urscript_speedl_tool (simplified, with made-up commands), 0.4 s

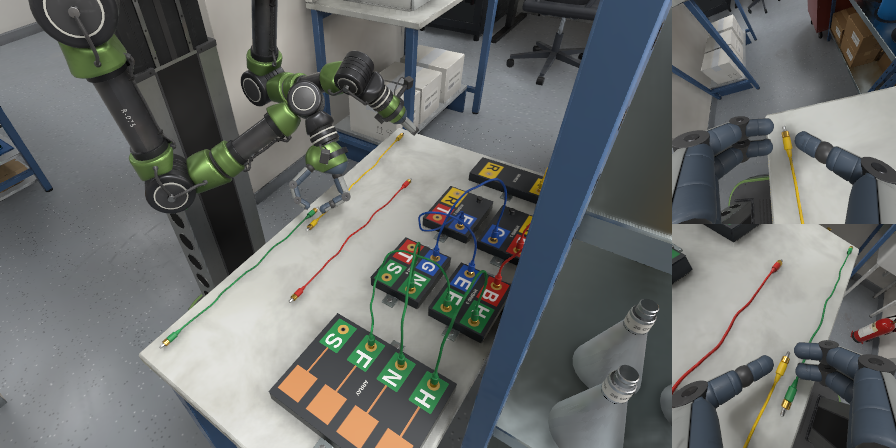R -93 639 721, -29 72 -63, -95 -29 10, 20, tips 0 -19 130, 12 18 131, -12 18 130. L 133 633 1053, 36 72 60, 62 30 -72, 20, tips 0 19 130, 12 -18 131, -12 -18 131. Base. Camera 689, -5 69 73, 100 7 0

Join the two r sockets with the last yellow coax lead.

right: speedl(in_tool([-0.011, -0.005, 0.007, -0.02, 0.08, -0.08]), a=5)
right: rq_move(215)
right: set_thumb([0.000, 0.000, 0.000])
right: set_index([0.000, 0.000, 0.000])
right: set_middle([0.000, 0.000, 0.000])
left: speedl(in_tool([-0.013, 0.006, 0.014, -0.01, 0.07, 0.10]), a=5)
left: rq_move(215)
left: set_thumb([0.000, 0.000, 0.000])
left: set_index([0.000, 0.000, 0.000])
left: set_middle([0.000, 0.000, 0.000])
set_base([0.000, 0.000, 0.000])
